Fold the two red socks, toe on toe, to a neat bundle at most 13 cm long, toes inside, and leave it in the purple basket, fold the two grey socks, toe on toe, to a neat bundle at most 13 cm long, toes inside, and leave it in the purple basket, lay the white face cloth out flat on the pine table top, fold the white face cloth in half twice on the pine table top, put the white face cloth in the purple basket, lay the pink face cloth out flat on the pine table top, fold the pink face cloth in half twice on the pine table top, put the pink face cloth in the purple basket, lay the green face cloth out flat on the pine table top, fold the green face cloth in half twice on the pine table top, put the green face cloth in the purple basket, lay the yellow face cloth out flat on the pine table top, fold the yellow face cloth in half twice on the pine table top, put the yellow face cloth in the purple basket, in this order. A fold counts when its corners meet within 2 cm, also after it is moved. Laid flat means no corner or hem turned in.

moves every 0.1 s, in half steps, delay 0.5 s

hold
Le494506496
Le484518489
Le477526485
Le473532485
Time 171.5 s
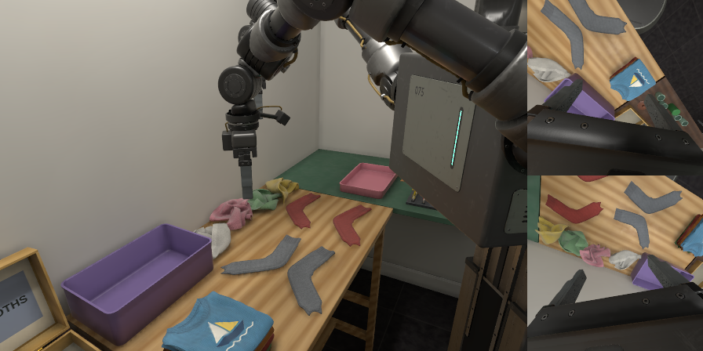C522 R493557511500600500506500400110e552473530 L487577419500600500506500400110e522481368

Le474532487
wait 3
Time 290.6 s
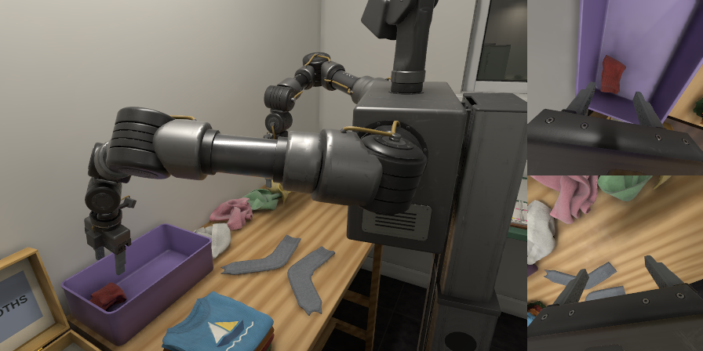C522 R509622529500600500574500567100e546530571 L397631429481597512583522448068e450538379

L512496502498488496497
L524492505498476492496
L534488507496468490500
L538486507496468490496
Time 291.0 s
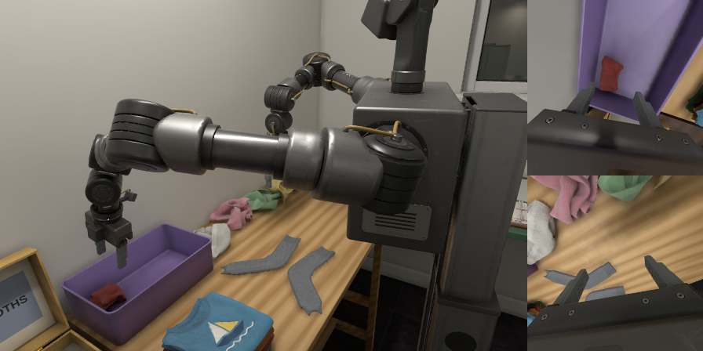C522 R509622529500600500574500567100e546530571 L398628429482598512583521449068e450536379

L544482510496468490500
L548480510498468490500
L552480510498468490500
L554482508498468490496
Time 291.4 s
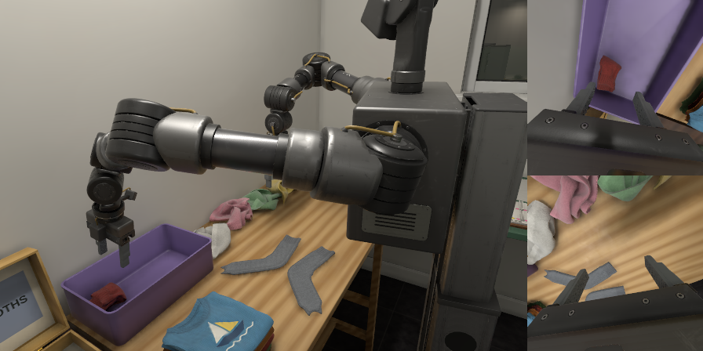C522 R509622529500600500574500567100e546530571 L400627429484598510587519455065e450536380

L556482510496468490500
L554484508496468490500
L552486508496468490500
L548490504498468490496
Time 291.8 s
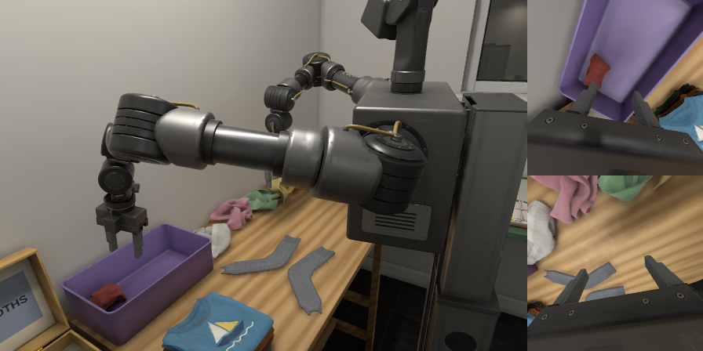C522 R509622529500600500574500567100e546530571 L408624431489599505596512475061e451534381

L544494500498466492500e502484494
L542498496500464496497e502480488
L540498493500462498500e501486482
L542500492500462500497e497502476
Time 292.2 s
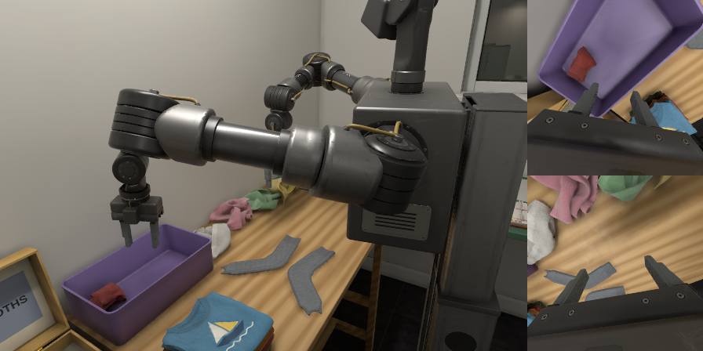C522 R509622529500600500574500567100e546530571 L419620433495600501600505497057e451532381

L540500489500462500500e497504476
L540502489500462500500e501492480
L540500489500462498500
L540498491500462498496
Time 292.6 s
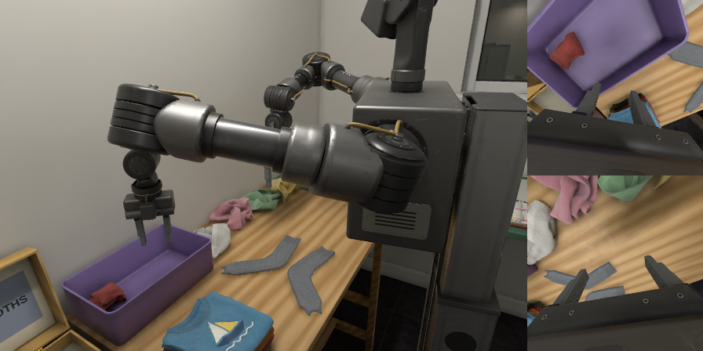C522 R509622529500600500574500567100e546530571 L427619433500600500599500517050e451529380

L536500491500462500500e501494486
L532500491500462500497e502488488
L526500491500462500500e502490492
L522500495500464500500e500498492
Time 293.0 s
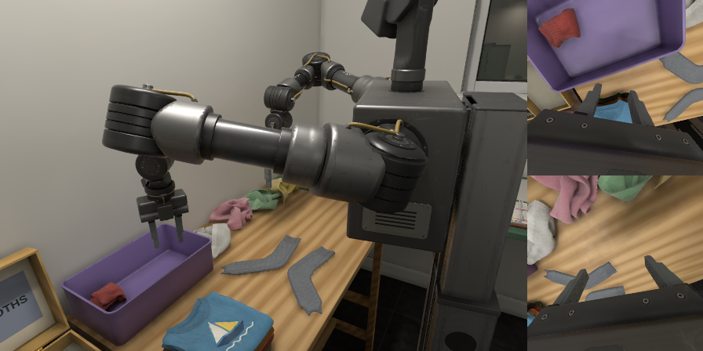C522 R509622529500600500574500567100e546530571 L436619431499600500589501545047e451529376

L514500497500476500500e500498496
hold
L500498500
hold
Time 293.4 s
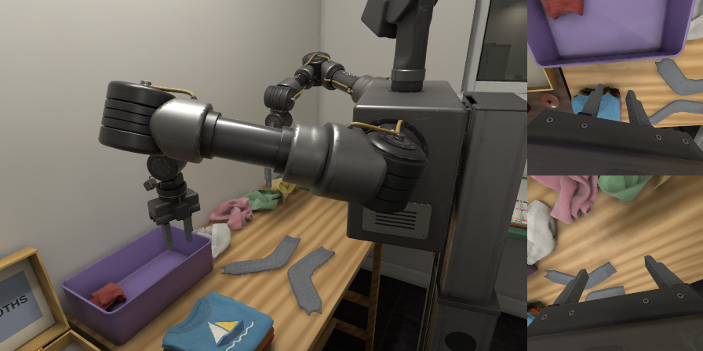C522 R509622529500600500574500567100e546530571 L443619429500600500575500566040e451528373

hold
B496500495
L500500500 B487500481
L502500500 B474501460
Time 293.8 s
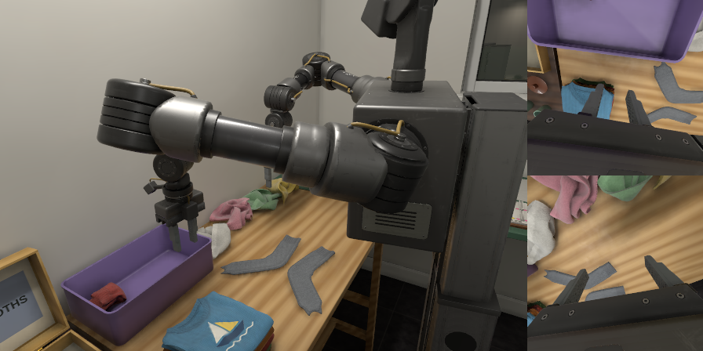C522 R509622529500600500574500567100e546530571 L446619429499600500562500578040e451527372

R510496500 L508496500 B464502441
L512492504 B461503434
B464503439
B472502452
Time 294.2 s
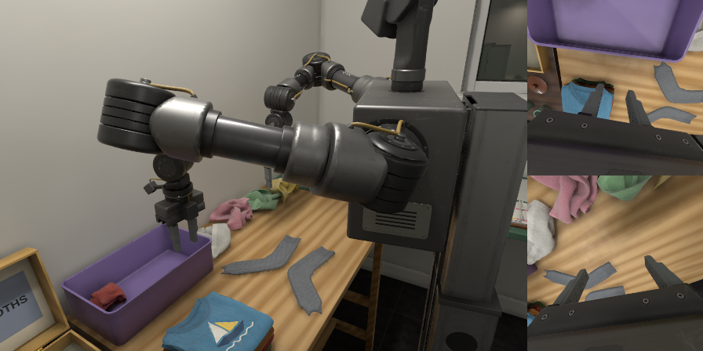C522 R510622529500600500575500567100e547530571 L446619429500600500563500578040e452527372

B486502475
R488502498 L488506496
R488504500 L490506498
hold
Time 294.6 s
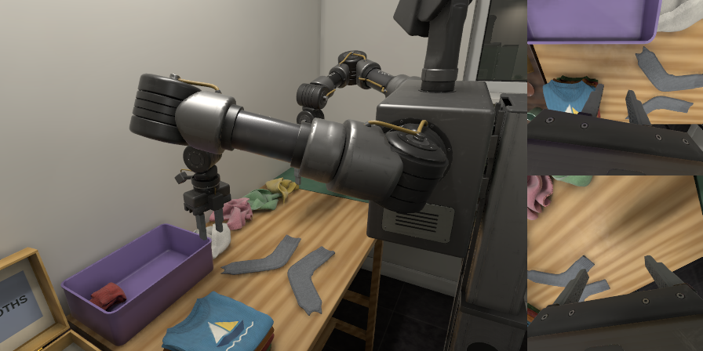C522 R541622532499600500583500555100e577530569 L463619442499600500573500568040e459527383

hold
R506496498
hold
hold
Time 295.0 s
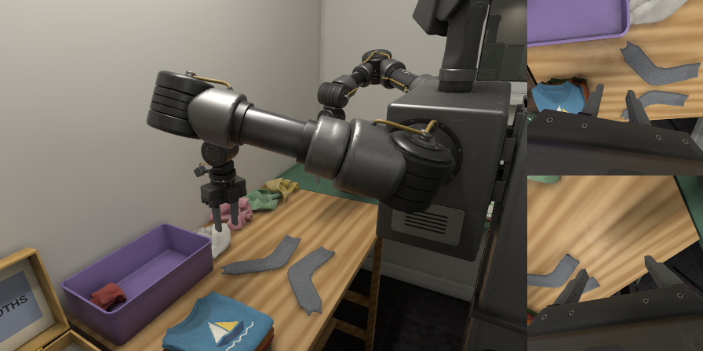C522 R552622532499600500587500550100e598530566 L469619448499600500578500563040e463527392

hold
L500500500
hold
R500500498500500500497 B500500500
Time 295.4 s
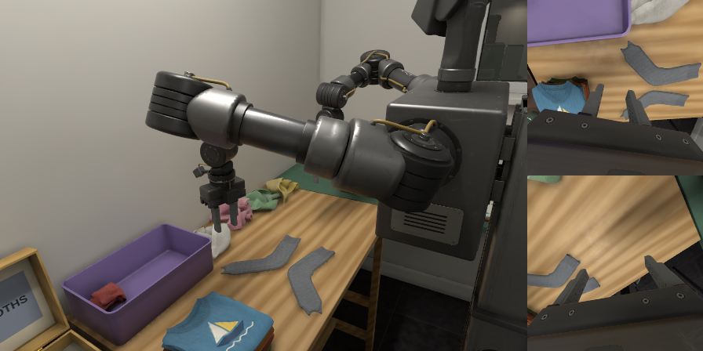C522 R552622532500600500587500550100e597530566 L469619448499600500578500563040e463527392

R487508486500490500500
R467520471498476502500
R448532452498468502497
R434542440498466502500
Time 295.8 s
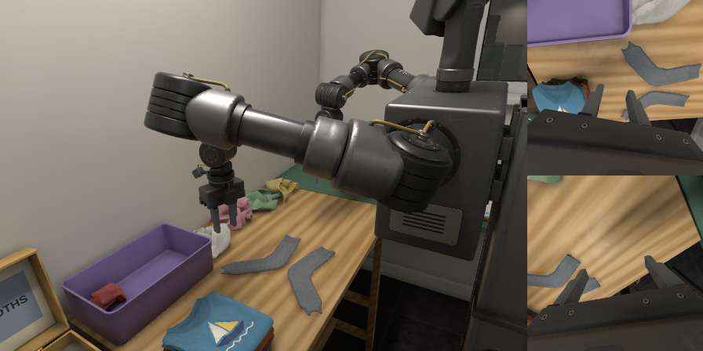C522 R552622532500600500587500550100e597530566 L469619448500600500577500563040e463527391

R425546429498466502497
R419550425498466502500e398532448
R421550425498466504497
R423548429498466504500
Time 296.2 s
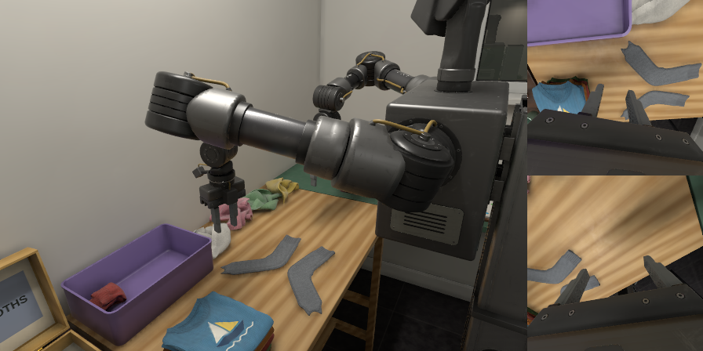C522 R548624529499600499581501558095e593531565 L469619448500600500577500563040e463527391

R434540438498466504497
R448532450498468502500
R467520469498476502497
hold
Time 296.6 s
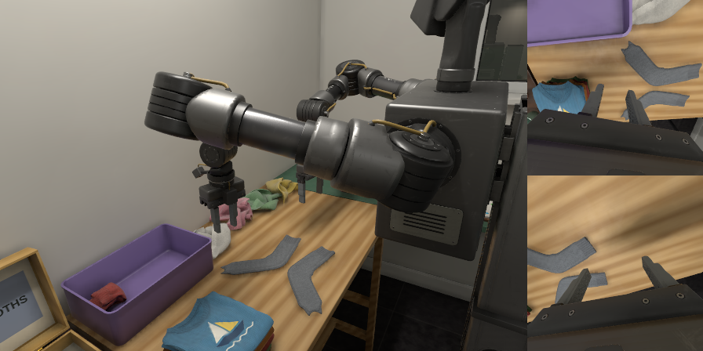C522 R533634515499600498566503575089e575537557 L469619448500600500577500563040e463527391

R498500498500498502497
hold
R500500500500500500497
R500500500
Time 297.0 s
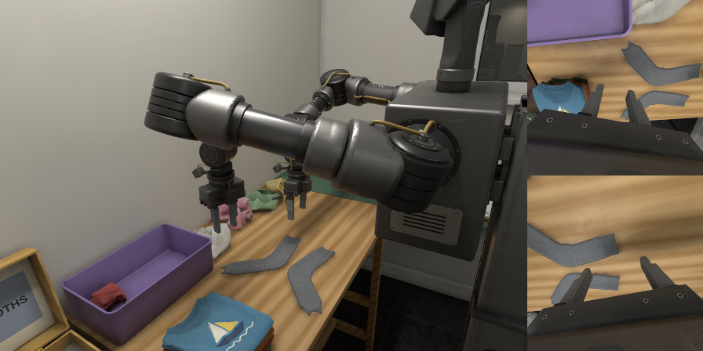C522 R521641504498600496547504588083e560544547 L469619447500600500578500563040e463527391

R500500500500500500497
hold
R502500500500500500497
hold
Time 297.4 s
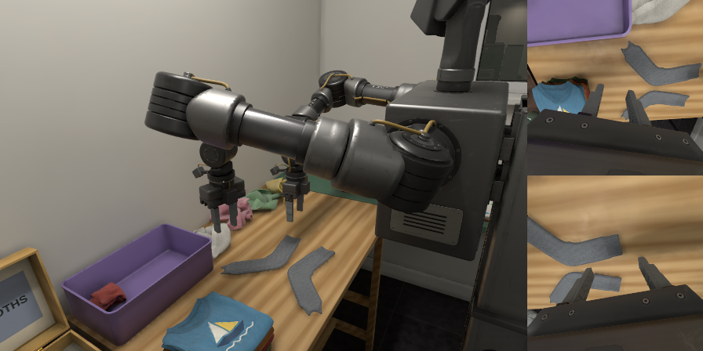C522 R520642503497600496545505589077e558545545 L469619448500600500578500563040e463527391

R500500500500500500497
hold
R500498500500500500497
hold
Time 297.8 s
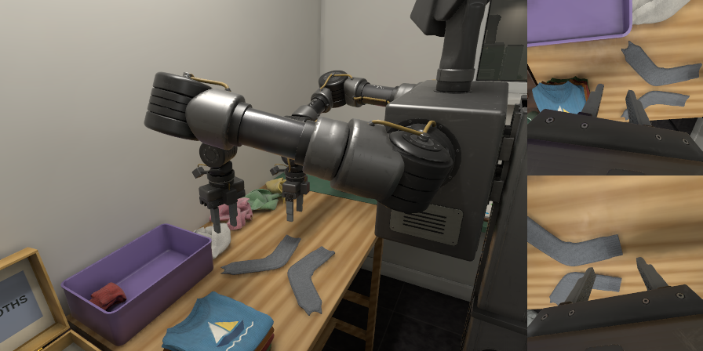C522 R520642503498600496545505589071e558545546 L469619447500600500577500563040e463527391

R500500500500500500497
R500500500
R500500500500500500497
hold
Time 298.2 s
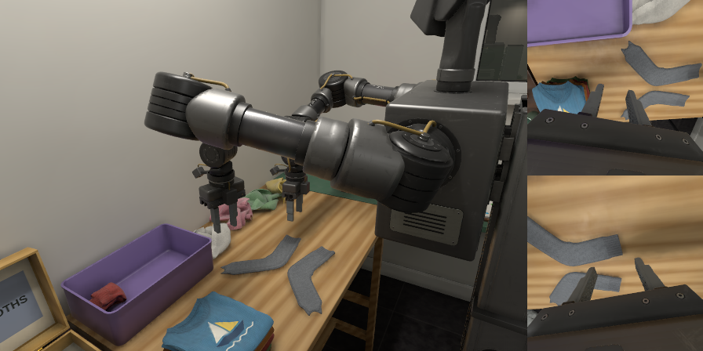C522 R520642503498600496545505589065e558545545 L469619447500600500577500563040e463527391

R500500500500500500497
hold
R500500500500500500497
hold
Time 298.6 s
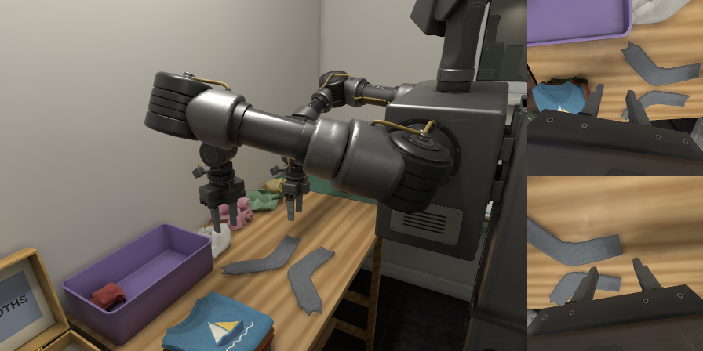C522 R520642503498600496545505589059e558545545 L469619447500600500577500563040e463527391

R500500500500500500497
hold
R502500500500500500497
hold
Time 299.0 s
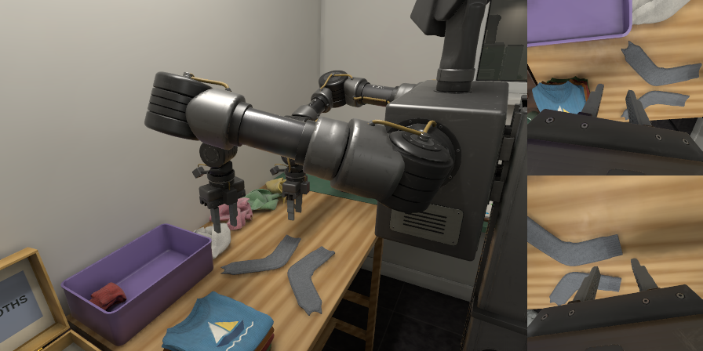C522 R520642503498600496545505589053e558545546 L469619448500600500577500563040e463527391

R500500500500500500497
hold
R500500498500500500497
R500512500 L497500484500496500500
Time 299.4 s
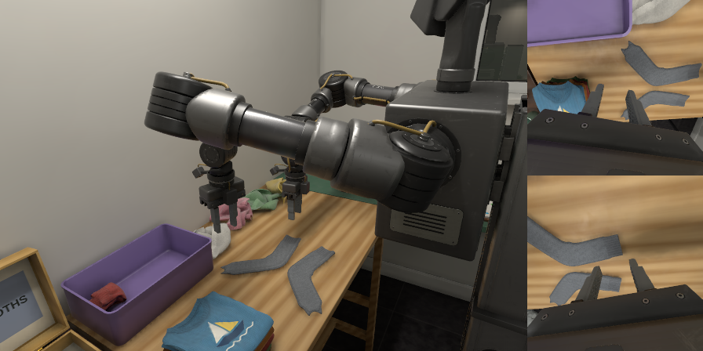C522 R520642503498600496545505589047e558545546 L469619447500600500577500563040e463527391

R496528500500498500497 L491500460500492500500
R494548502 L484500433500490500500
R492558500500498500500 L481500415500488500500
R492562500e490540490 L479500407500488500500
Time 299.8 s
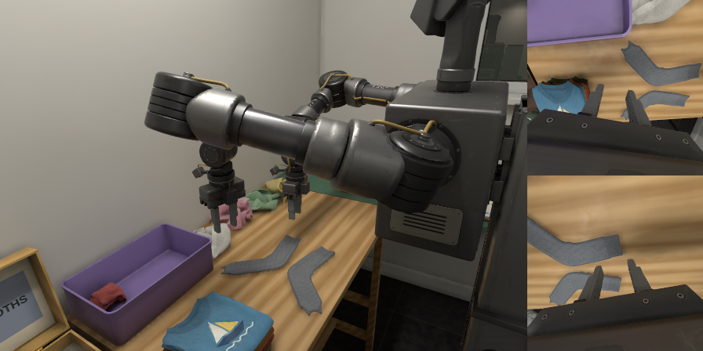C522 R520642503498600496545505589041e558545546 L469619447500600500577500563040e463527391

R494560502500498502500 L481500409500488500500
R496554502500498502500 L487500419500488498500
R500544500 L492500432500490498500
R498532500 L496498442500492500500
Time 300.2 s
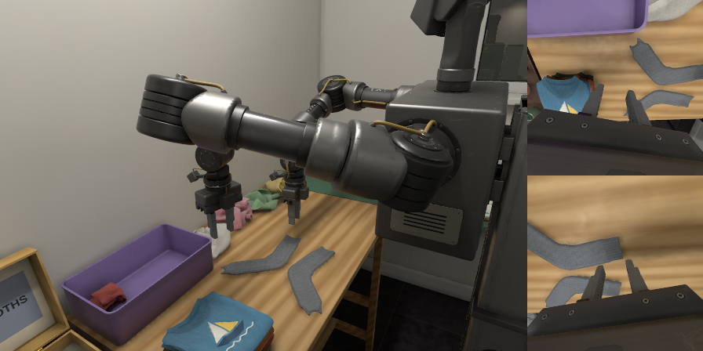C522 R519648503498600495544505590038e557548545 L467619439499600500574500567040e461527384

R500528500 L498500446498492500500
R500526502 L500500450498492500500
R502522500 L500500458500492500500
R500514500 L499500474500494500500
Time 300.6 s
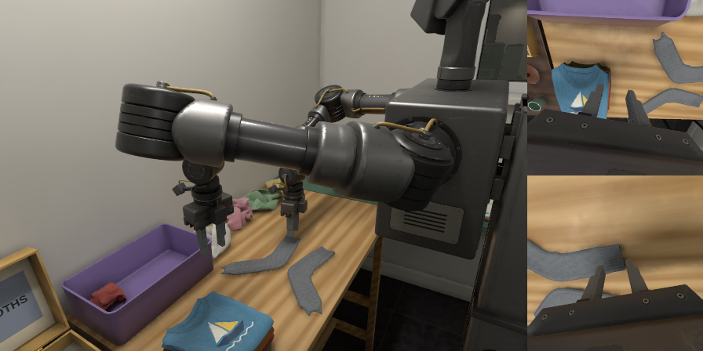C522 R518660503498600495543505590038e556557543 L464619422500600501568500573040e460528367

L500500488
hold
hold
R500502500500500500497
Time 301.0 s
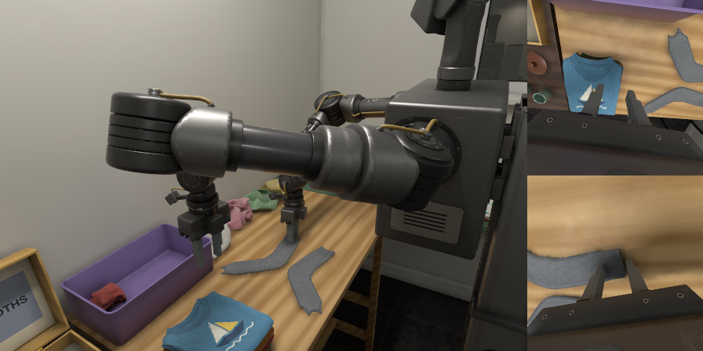C522 R518665503498600495543505590038e555561542 L463619411500600500564500577040e461529356

R498502498
R498502496
R498502494500500500497
R496500492
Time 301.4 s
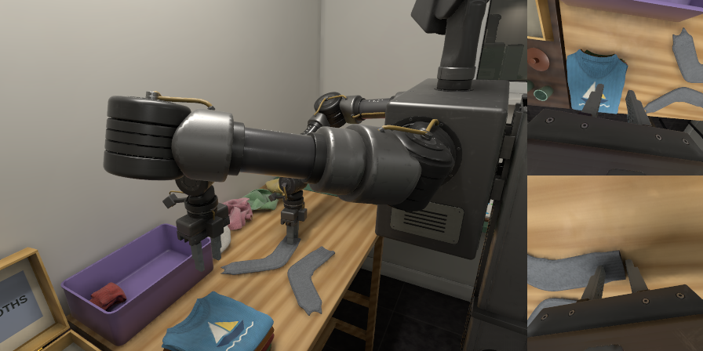C522 R518666503498600495543505590037e555563542 L463619409500600500563500578040e461529352

R496500492500500500497
R496502492
R498502494500500500497
R498500494
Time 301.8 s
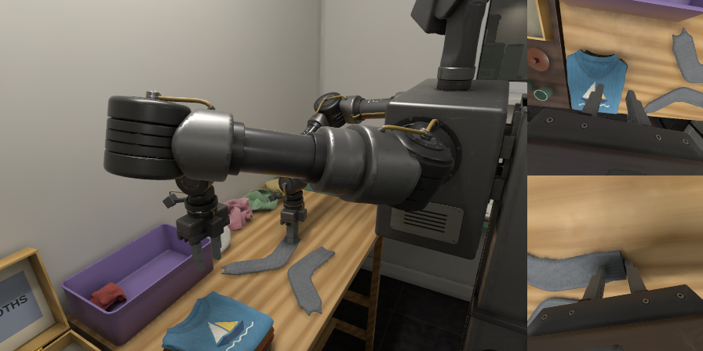C522 R517666503497600495543505590032e555563542 L463619409500600500563500578040e461529352

R498500494500500500497
R498502494
R498502496500500500497
hold
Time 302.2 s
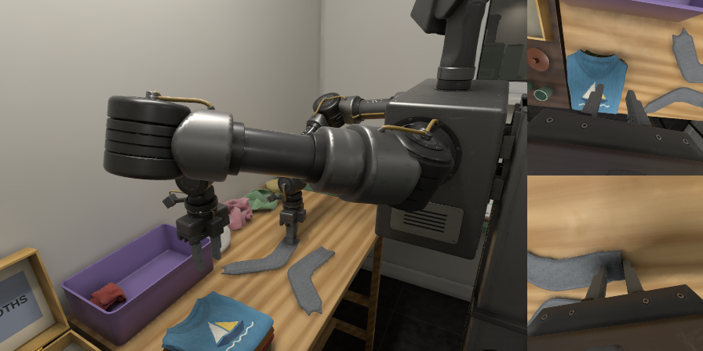C522 R517666501497600495543505590026e554563541 L463619409500600500563500578040e461529352

R500502500500500500497
hold
R500502500500500500497
hold
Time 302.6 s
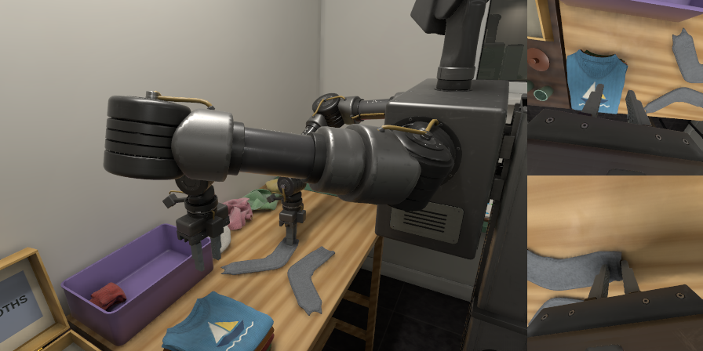C522 R516666500497600495543505590020e554563540 L463619409500600500563500578040e461529352

R500502500500500500497
hold
R502502502500500500497
hold
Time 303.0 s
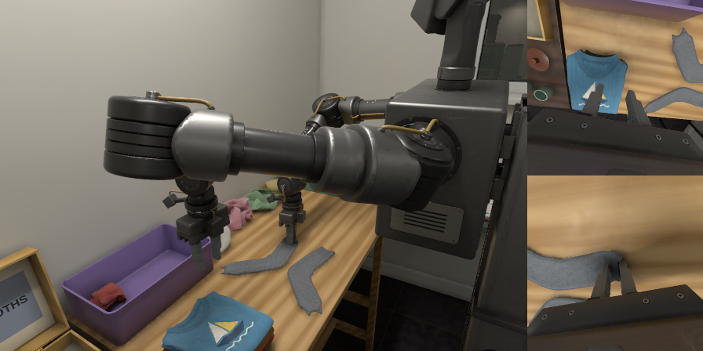C522 R516666500497600495543505590014e553563540 L463619409500600500563500578040e461529352

R502502502500500498497
hold
hold
hold
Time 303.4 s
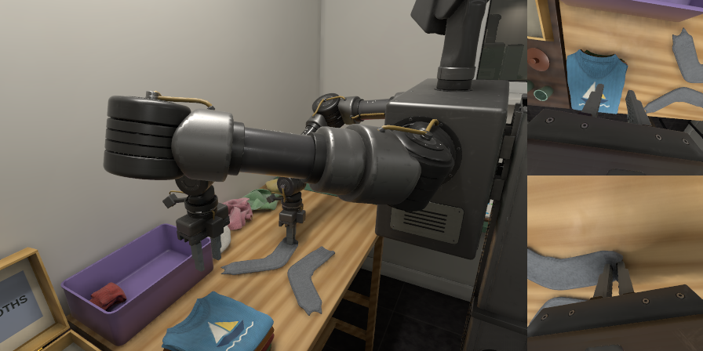C522 R516666500497600495543506590007e553563540 L463619409500600500563500578040e461529352

hold
R500502502500500500506
hold
hold
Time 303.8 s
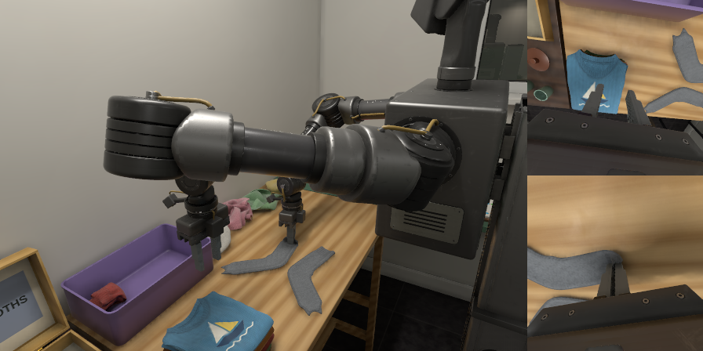C522 R516666500498600495542505590004e553563540 L463619409500600500563500578040e461529352

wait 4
R500494500502500500500
R498486498
R494476494504500498500
R492470494
R490466492504500498500
R490464492504500498500
R490464492504500498500
R490462492504500498500
